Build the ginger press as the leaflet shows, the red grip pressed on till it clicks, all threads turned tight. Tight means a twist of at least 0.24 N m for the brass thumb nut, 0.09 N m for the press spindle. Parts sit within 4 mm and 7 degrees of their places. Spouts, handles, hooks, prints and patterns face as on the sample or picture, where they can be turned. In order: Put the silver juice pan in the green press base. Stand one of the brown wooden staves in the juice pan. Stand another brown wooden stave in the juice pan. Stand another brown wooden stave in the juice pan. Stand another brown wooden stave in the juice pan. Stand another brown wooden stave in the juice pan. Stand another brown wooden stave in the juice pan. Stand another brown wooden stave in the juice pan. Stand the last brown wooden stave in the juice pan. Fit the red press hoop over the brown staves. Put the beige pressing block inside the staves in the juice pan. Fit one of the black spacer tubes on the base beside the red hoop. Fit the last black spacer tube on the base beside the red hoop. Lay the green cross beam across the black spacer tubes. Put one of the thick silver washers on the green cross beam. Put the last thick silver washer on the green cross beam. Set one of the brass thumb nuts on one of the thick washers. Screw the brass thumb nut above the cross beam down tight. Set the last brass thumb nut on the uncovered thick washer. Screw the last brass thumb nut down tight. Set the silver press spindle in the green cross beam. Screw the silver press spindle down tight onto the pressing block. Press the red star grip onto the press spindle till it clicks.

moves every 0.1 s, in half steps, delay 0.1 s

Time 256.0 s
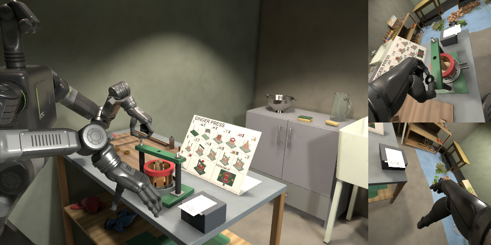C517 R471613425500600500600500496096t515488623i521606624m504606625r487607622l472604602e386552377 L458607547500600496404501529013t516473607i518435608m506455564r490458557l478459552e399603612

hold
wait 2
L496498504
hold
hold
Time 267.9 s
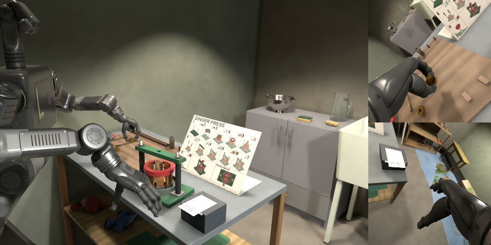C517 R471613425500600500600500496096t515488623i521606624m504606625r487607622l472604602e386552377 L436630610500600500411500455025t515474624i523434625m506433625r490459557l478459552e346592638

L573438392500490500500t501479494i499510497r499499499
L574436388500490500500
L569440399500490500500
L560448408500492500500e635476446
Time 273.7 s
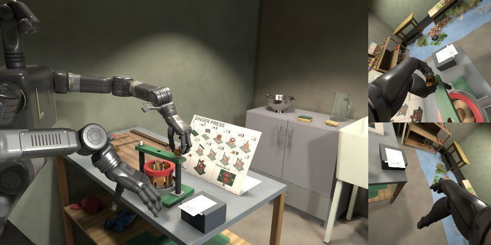C517 R471613425500600500600500496096t515488623i521606624m504606625r487607622l472604602e386552377 L497608516500600499432500573025t515474624i524435625m505434625r490457556l478458551e431560594

L501504501499588501500
L500504500500590500500
L500504500499586499500
L500504500499580499500m501509497
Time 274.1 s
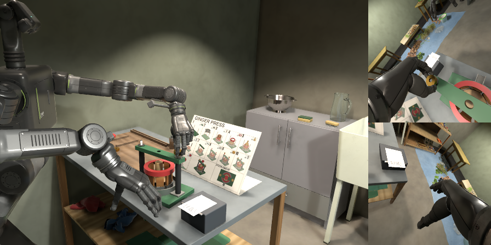C517 R471613425500600500600500496096t515488623i521606624m504606625r487607622l472604602e386552377 L497608516499600500477500597025t516475624i524435625m505434625r490457556l478458551e432563587

L500504500499570501500e513472394
L500502500499544501500
L500502500500518500500
hold
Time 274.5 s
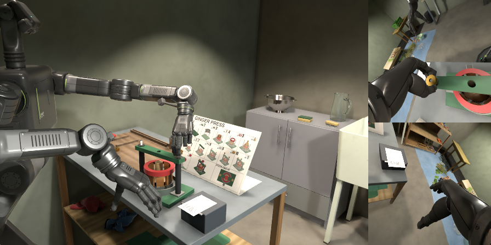C517 R471613425500600500600500496096t515488623i521606624m504606625r487607622l472604602e386552377 L497608516498600500515501599025t516475624i524435625m507434625r490457556l478458551e435559570

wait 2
Lt499489498i499505499m500505499
L499502499t499500500i500501500m500501500
Lt500501500i500499500m500499500
L500502500499498499500t500501500i500498500m500498500
L500500503499476499500t500501500i500497500m500497500
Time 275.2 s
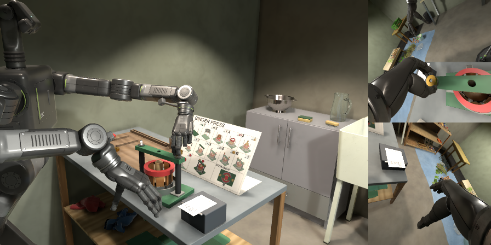C517 R471613425500600500600500496096t515488623i521606624m504606625r487607622l472604602e386552377 L498608516499600500516500599029t516477625i524434625m507433625r490457556l478458551e435559570

L499494504501454499500t500501500i500497500m500497500e490506582
L494492506501438499500t499503500i500494500m500495500r500502503l501502502
L493492504500430497500t499502500i499495500r500503504l500501503
L494496503499420499500t499501500r500502507l501502506e486480572
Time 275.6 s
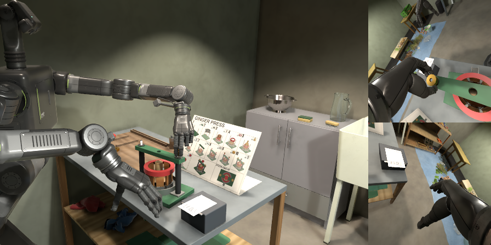C517 R471613425500600500600500496096t515488623i521606624m504606625r487607622l472604602e386552377 L498608516500600501490499600034t516479625i524430625m507430625r490457557l478458551e434560582

L497496500499416499500i500499500l500500504
L497496497497416500500r500500504l500500502
L496498499497418500500l500500502e499472513
L497498500499414501500r500500502e500498500
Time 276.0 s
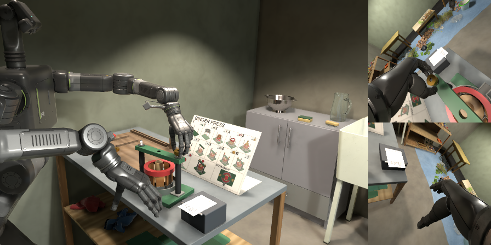C517 R471613425500600500600500496096t515488623i521606624m504606625r487607622l472604602e386552377 L498608516500600501439500579038t516480625i524427625m507427625r490460563l478460557e431555594

L499498501500412500500r500500502e505526480
L504498498499434499500l501500501
L510494498499468499500
L516498510
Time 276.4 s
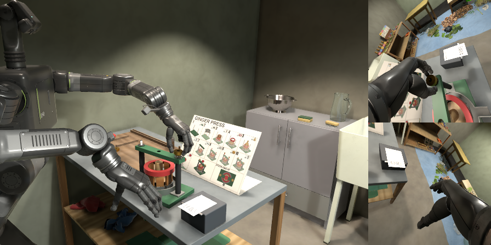C517 R471613425500600500600500496096t515488623i521606624m504606625r487607622l472604602e386552377 L498608516500600500407500537038t516480625i524427625m507427625r490460566l478460558e432557592

L522498521l500501501
L529498522t498496499
L536498512
L535500495t499494499
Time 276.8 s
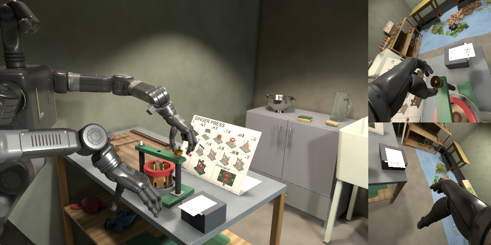C517 R471613425500600500600500496096t515488623i521606624m504606625r487607622l472604602e386552377 L502608519500600500406500533042t515484625i524427625m507427625r490460566l479461559e432557591

L532500481t501493499
L519500468t502494499
L506498464t504495500
L489496462
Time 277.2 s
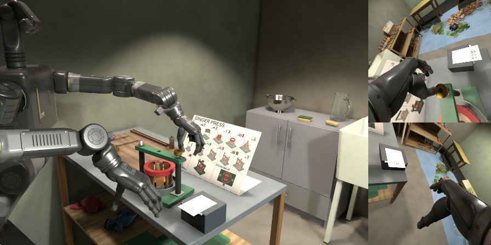C517 R472613425500600500600500496096t515488623i521606624m504606625r487607622l472604602e386552377 L509608516500600500406500533037t511479624i524427625m507427625r490460566l478461559e434558585

L477498467t506500501
L464500477t506503501
L459500491t505506501
L459500508t503508501
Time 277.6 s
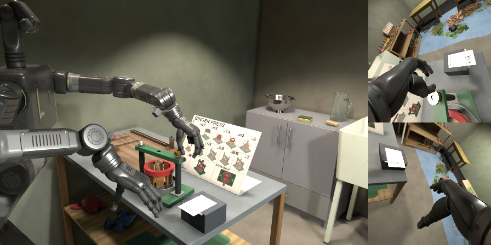C517 R471613425500600500600500496096t515488623i521606624m504606625r487607622l472604602e386551377 L506608510500600500406500534030t516472623i524427625m507427625r490460566l478461559e434558581

L465498522t499506501e495496531
L477500533e495494531
L488498538t496503500e492494534
L504498540t495501500
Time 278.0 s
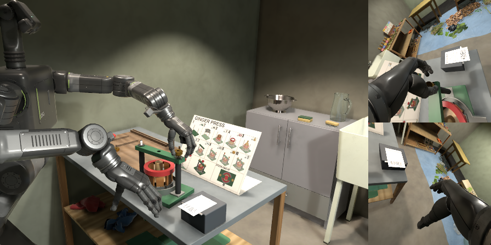C517 R471613425500600500600500496096t515488623i521606624m504606625r487607622l472604602e386552377 L499608512500600500406500533038t519480625i524427625m507427625r490460566l478461559e433557588

L516498535
L529498525t496498499
L534498511t497496499
L534498494t499496499
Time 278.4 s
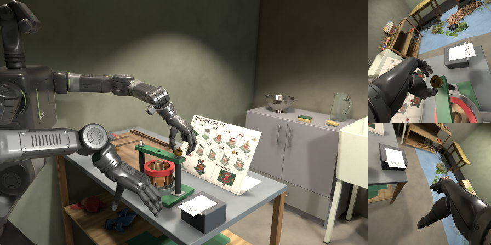C517 R471613425500600500600500496096t515488623i521606624m504606625r487607622l472604602e386552377 L502608519500600500406500533041t514483625i524427625m507427625r490460566l478461559e432557591

L529498481t500497500
L518498470t502497500
L506498464t504497500
L491498463t505498500
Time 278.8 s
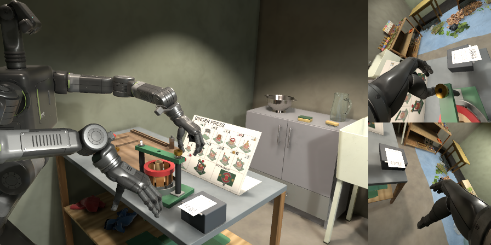C517 R471613425500600500600500496096t515488623i521606624m504606625r487607622l472604602e386552377 L508608516500600500406500533037t510479624i524427625m507427625r490460566l478461559e434558585

L475500465t507500500
L463500475t508503501
L456502488t507507502
L459502508t505509502e496494524
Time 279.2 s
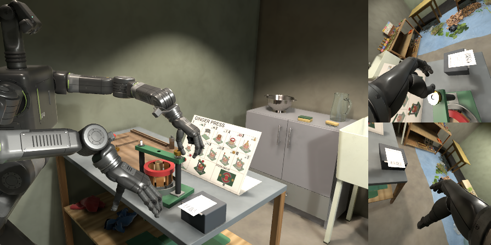C517 R471613425500600500600500496096t515488623i521606624m504606625r487607622l472604602e386552377 L506608510500600500406500534030t514472623i524427625m507427625r490460566l478461559e434558582

L464502523t501509502
L477498533t498503500
L488498538t496501500
L495498528t496499499
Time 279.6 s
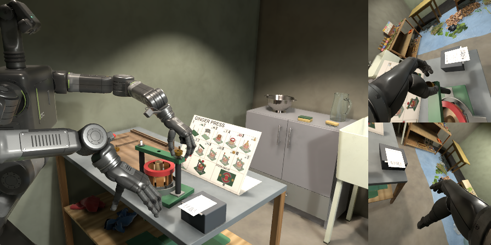C517 R471613425500600500600500496096t515488623i521606624m504606625r487607622l472604602e386552377 L499609512500600500406501533039t519481625i524427625m507427625r490460566l478461559e433557588

Lt496497499
Lt497497499
Lt498497500
hold
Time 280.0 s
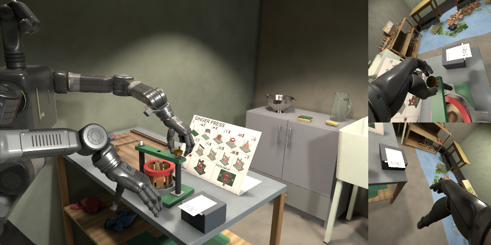C517 R471613425500600500600500496096t515488623i521606624m504606625r487607622l472604602e386552377 L499609516500600500406500533039t515481624i524427625m507427625r490460566l478461559e432557591

L497496503
L493494504t499496500
L489494506500484500500
L490494504500450500500
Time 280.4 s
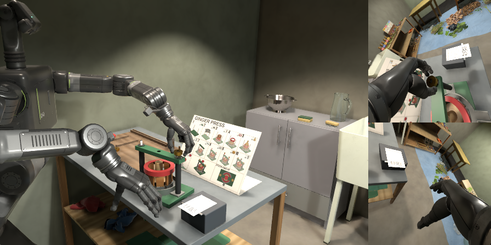C517 R471613425500600500600500496096t515488623i521606624m504606625r487607622l472604602e386552377 L498608516500600500406500533037t514479625i524427625m507427625r490460566l478461559e432557591

L494496500501416501500t501500500
L499498499500400500500t501501500e518492420
L499498499501396499500t501502500
L499498501501396499500
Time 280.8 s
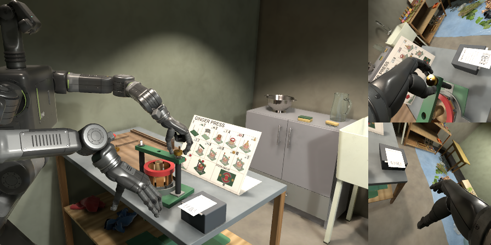C517 R471613425500600500600500496096t515488623i521606624m504606625r487607622l472604602e386552377 L498608516500600500402500478036t514478624i524427625m507427625r490460566l478461559e434557583

L496496502500410500500
L496498504500448500500
L496498504501482501500
hold
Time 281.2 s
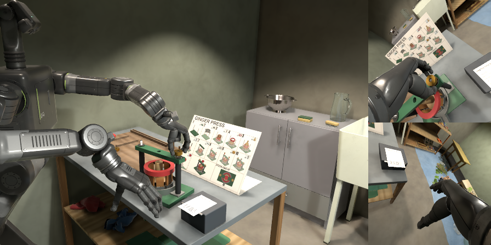C517 R471613425500600500600500496096t515488623i521606624m504606625r487607622l472604602e386552377 L498608516500600500425500434037t514479624i524427625m507427625r490460566l478461559e435557568

L497498503500500500500
L497498500
hold
hold
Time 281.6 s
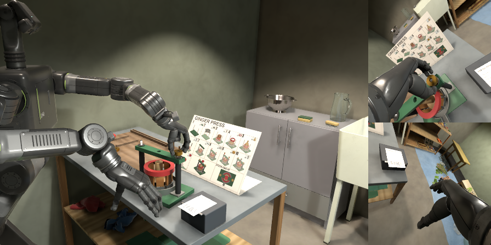C517 R471613425500600500600500496096t515488623i521606624m504606625r487607622l472604602e386552377 L497608516500600500425500434037t514479624i524427625m507427625r490460566l478461559e435557567

hold
Lt501495500i500505500m499505500
L499498504t501494500
Li500505500m500505500
L497498503500506500500t500500499i500506500m500505500
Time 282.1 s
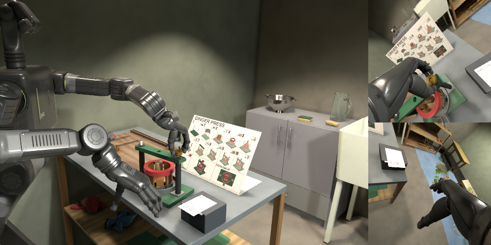C517 R471613425500600500600500496096t515488623i521606624m504606625r487607622l472604602e386552377 L497608516500600500425500434031t515476625i524430625m506431625r490460566l478461559e435557567

L497498503500530500500m500505500e501492528
L497498503500558500500t500496499i499502499m500502499
L497498500500576500500t501487498i499504498m500503498r500500498l501500498
L497498500499580499500t502480495i498508497m500506497r500500497
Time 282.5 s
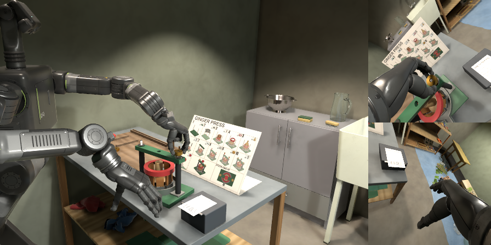C517 R471613425500600500600500496096t515488623i521606624m504606625r487607622l472604602e386552377 L498608517500600500414500450028t515477624i524433626m506434626r490460566l478461559e435556573

L497498500499580499500t502479494i499510497m500508497l501499497e489498570
L499498501500578500500r500500497
L499498501500578500500t501481495i499511497r500500497l501500497
L500498500499580501500l500500498
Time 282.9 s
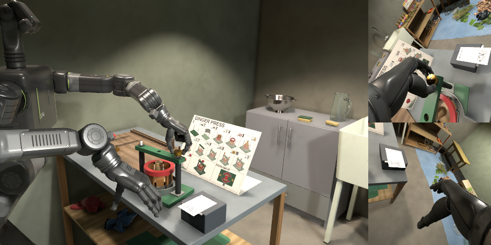C517 R471613425500600500600500496096t515488623i521606624m504606625r487607622l472604602e386552377 L497608517500600501400500502025t515473624i524433625m506434625r490460563l479460557e433556587

L497498500497580500500r500500497l500500498
L497498500499580499500t502481495l500500498e493508521
L497498500499580499500
L497498500500580500500t503481495r500499497l500499498
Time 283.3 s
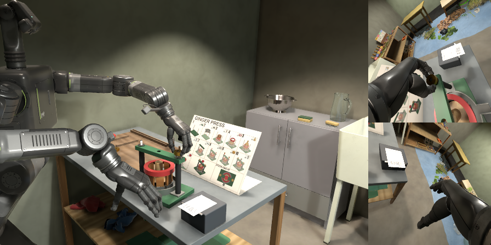C517 R471613425500600500600500496096t515488623i521606624m504606625r487607622l472604602e386552377 L498608517500600500419500559025t514474624i524433625m506434625r490460559l479460554e431558594

L497498500500580500500
L497498500500580500500
L496498502499580499500
L496498502499580499500r500499499l500499499
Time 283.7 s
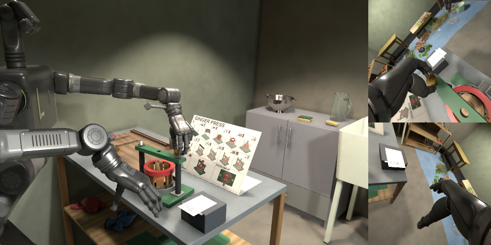C517 R471613425500600500600500496096t515488623i521606624m504606625r487607622l472604602e386552377 L498608516499600500455499589025t515474624i524433625m506434625r490459557l478459552e432562591

L496498502501578499500
L496498502501574499500e519478399
L496498502500552500500r500498499
hold
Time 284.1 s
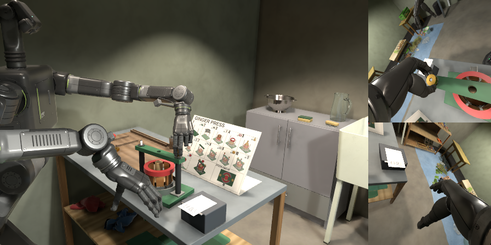C517 R471613425500600500600500496096t515488623i521606624m504606625r487607622l472604602e386552377 L498608516500600500506500600025t515474624i524433625m506434625r490458556l478458551e435562576

hold
hold
L496496502t501489498i499506499m500504499
Lt500499500i500501500m500501500e501490501
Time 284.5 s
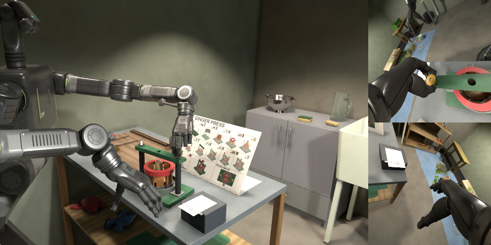C517 R471613425500600500600500496096t515488623i521606624m504606625r487607622l472604602e386551377 L498608516500600500516501599025t515474624i524433625m506434625r490457556l478458551e435560570

Lt500501500i500499500m500499500
L496496504501496499500t500501500i500498500m500498500
L499498504501472499500t500501500i500497500m500497500
L499500504501444499500t501501500i500497500m500497500
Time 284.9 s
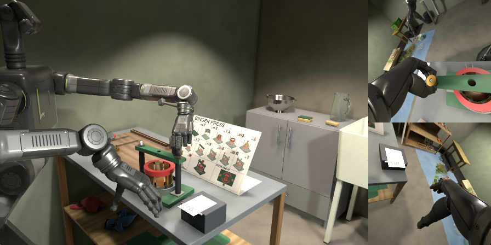C517 R471613425500600500600500496096t515488623i521606624m504606625r487607622l472604602e386552377 L498608516500600500516500599029t514477625i524432625m506433625r490457556l478458551e435559572

L497500506499426499500t501503500i500497500m500497500
L494498503497422500500
L496498502497420500500m500498500r500501502l500501501e487476563
L497496500500416500500i500499500m500498500r500502504l500501504
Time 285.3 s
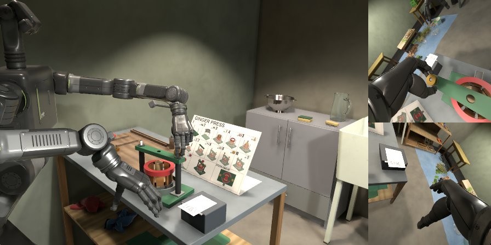C517 R471613425500600500600500496096t515488623i521606624m504606625r487607622l472604602e386552377 L498608517500600501472500596035t515479625i524429625m506429625r490457556l478458551e433560588

L497498500500416500500r500501503l500501503
L497498500497418500500r500502506l501501506e496488513
L497498500497416500500t500499500l501501504e500512497
L499498501500410500500r500500504l501501504
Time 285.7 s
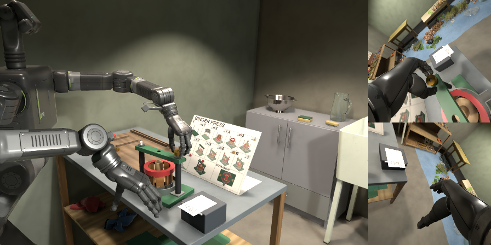C517 R471613425500600500600500496096t515488623i521606624m504606625r487607622l472604602e386552377 L497608516500600500426500567037t515480625i524428625m506428625r490459560l478460555e431554594

L500496500500404500500r500500502
L499496501500396500500r500500502l500500502
L499498501500390500500l500500501
L499498501501382499500r500500502
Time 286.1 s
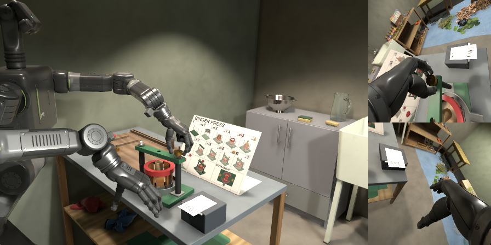C517 R471613425500600500600500496096t515488623i521606624m504606625r487607622l472604602e386552377 L497609516500600499400500509036t515479625i524428625m506428625r490459564l479461559e433555588

L499498501503384500500e512502387
L497498503501418501500
L497496503501460501500
hold
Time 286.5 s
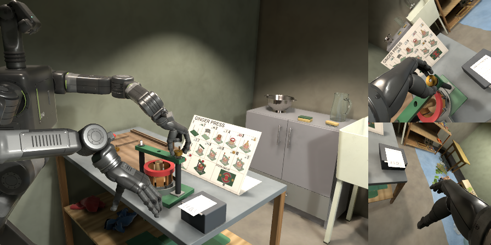C517 R471613425500600500600500496096t515488623i521606624m504606625r487607622l472604602e386552377 L498608516500600500419500441036t515479625i524428625m506428625r490460566l479461559e436555570

L496498504
hold
Lt500495500i499505500m500504500
Lt500494500m500505500
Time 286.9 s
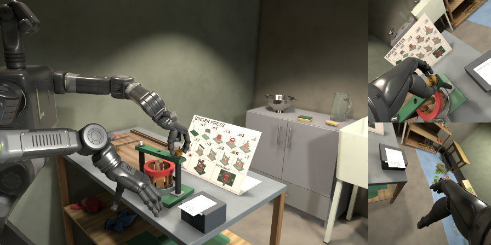C517 R471613426500600500600500496096t515488623i521606624m504606625r487607622l472604602e386552377 L498608517500600500422500437036t515479625i524428625m506428625r490460566l479461559e436556569

Li500505500m500505500
Lt500500499i500505500m500505500
L497496503500512500500t500497499i500501500m500501500
L497498503500540500500t501489498i499504499m500504499r500500498l500500499
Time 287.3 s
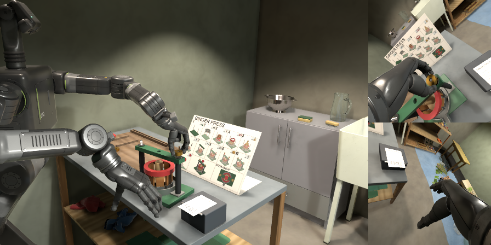C517 R471613425500600500600500496096t515488623i521606624m504606625r487607622l472604602e386552377 L497608516500600500422500437029t515476625i524432626m506432626r490460566l479461559e436556568

L496498502500564500500t502481495i499507497m500506497r500500497l501500497
L497498503499576499500t502478494i499510497m500509496e494494569
L499498501499578499500r500500497
L499496501499578499500i499511497r500500497l501500498
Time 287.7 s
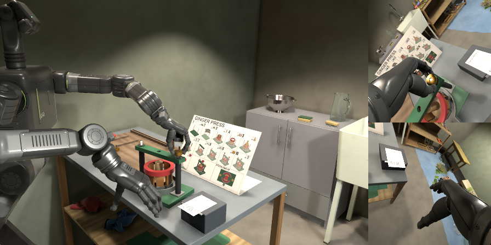C517 R471613425500600500600500496096t515488623i521606624m504606625r487607622l472604602e386552377 L497608516500600501405500469026t515473624i524432625m506433625r491460564l479461557e435555579

L499496501499578501500l500500498
L499496501500578500500r499500497l500500498
L497498500500578500500r499500497l500500498e490502537
L497498500499578499500
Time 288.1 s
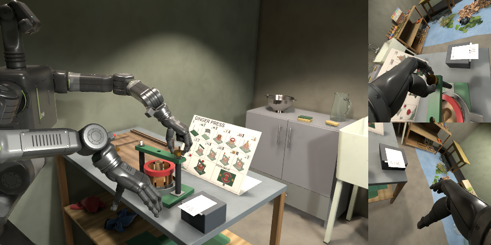C517 R471613425500600500600500496096t515488623i521606624m504606625r487607622l472604602e386552377 L497608517500600501402499522025t515473624i524432625m506433625r490460561l479461555e432556590

L497496500499578499500r500499497l500499498
L497496500499578499500
L497498500500578500500
L497498500500580500500r500499499l500499499
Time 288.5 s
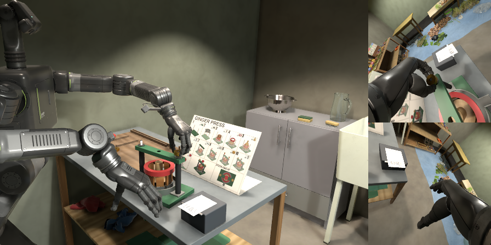C517 R471613425500600500600500496096t515488623i521606624m504606625r487607622l472604602e386552377 L498608517500600500427500568025t515473624i524433625m506433625r490459557l479460552e431558595

L497498500500580500500
L496498502499580499500
L496498502500578500500r500499499l500499499
L497498500500576500500
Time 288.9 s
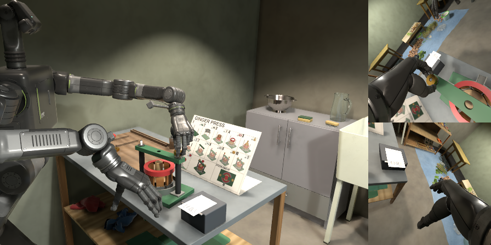C517 R471613425500600500600500496096t515488623i521606624m504606625r487607622l472604602e386552377 L498609517500600500473500596025t515473624i524433625m506433625r490458557l478459552e432563587

L496498502500568500500e515472403
L496496502499542499500
L496496502
hold
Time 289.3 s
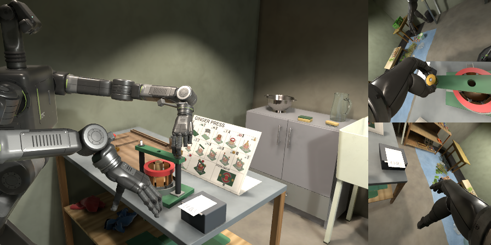C517 R471613425500600500600500496096t515488623i521606624m504606625r487607622l472604602e386552377 L498609516500600500516501599025t515473624i524433625m506434625r490458556l478458551e435559572

hold
Lt502482495i498510498m500508498
L496496502t501492498i499504499m500503499
Lt500501500i500499500m500500499
L496496502501496499500m500499500
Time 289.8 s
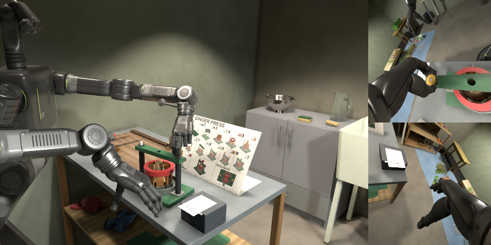C517 R471613425500600500600500496096t515488623i521606624m504606625r487607622l472604602e386552377 L498608516500600499516501599026t515474624i524432625m506433625r490458556l478458551e435559571

L497496503501472499500t500501500i500498500m500498500
L499498504501444499500t500501500i500497500m500497500e490504582
L496500504500426500500t501502500i500496500m500496500
L494498503500422500500t501503500i500498500
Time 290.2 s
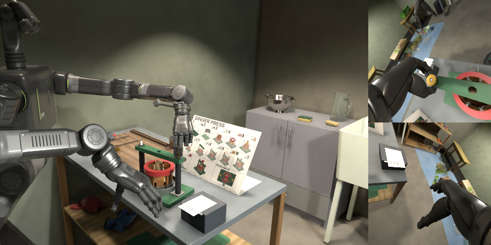C517 R471613425500600500600500496096t515488623i521606624m504606625r487607622l472604602e386552377 L498608516500600501492499600032t514477625i524430625m506431625r490458556l478458551e434560580

L496498502497420500500i500499500r500500501l500500501
L497496500497420500500i500499500m500499500r500500503l500502504e490462545
L497498500497420500500r500501504l500501503
L499498501500420500500m500499500r500502507l501501504e497470511
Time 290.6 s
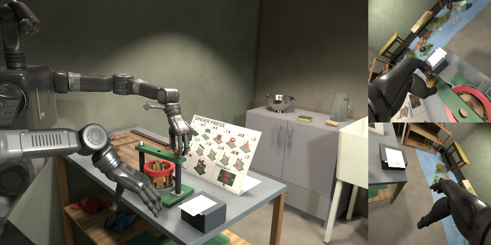C517 R471613425500600500600500496096t515488623i521606624m504606625r487607622l472604602e386552377 L497608516500600500442500581036t515479624i524428625m506428625r490458558l478459553e431556593

L499498501500420500500r500501504e500506497
L499498501500410500500r500500504l501502504e505536477
L500496500500396500500r500500502
L499498501500384500500l500501503
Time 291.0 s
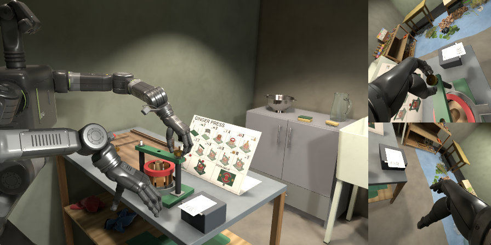C517 R471613425500600500600500496096t515488623i521606624m504606625r487607622l472604602e386552377 L497608516500600500407500536037t515479624i524427625m506427625r490459563l479460557e431555593

L499498501500378500500r500500502
L499498501501376499500r500500502
L499498501501376499500e513500377
L496498502501406501500
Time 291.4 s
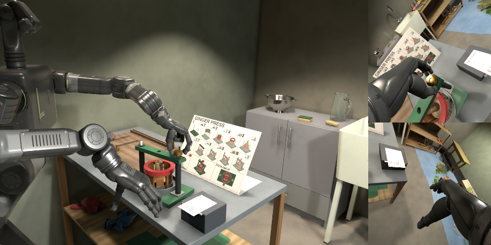C517 R471613425500600500600500496096t515488623i521606624m504606625r487607622l472604602e386552377 L498609516500600500410500456037t515479624i524427625m506427625r490459566l478461559e435557578

L494498503501452501500
hold
L497498506
hold
